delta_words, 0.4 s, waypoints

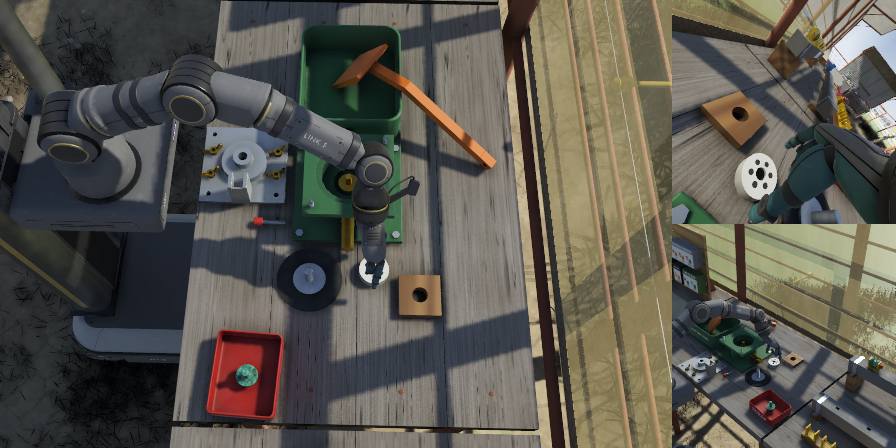R 70 1165 415, -1 100 0, -2 0 -100, 55, tips 12 -7 104, 13 86 105, 5 36 62. Base. Camera 1224, 0 92 39, 100 0 0

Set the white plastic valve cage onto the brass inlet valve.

R right 1 down 18 near 3 tipaway 0 close 1t500501500i500500500m500500500 B500500500
